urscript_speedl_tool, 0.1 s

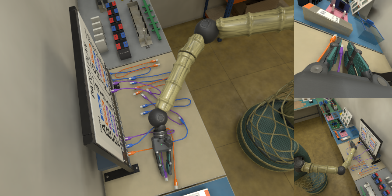R -26 901 109, 9 42 -90, -97 -17 -17, 19. Base. Camera 1757, -10 88 46, 99 12 0

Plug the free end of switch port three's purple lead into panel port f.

speedl(in_tool([0.003, -0.009, 0.000, -0.05, 0.08, -0.24]), a=5)
rq_move(211)
set_base([0.000, 0.000, 0.00])
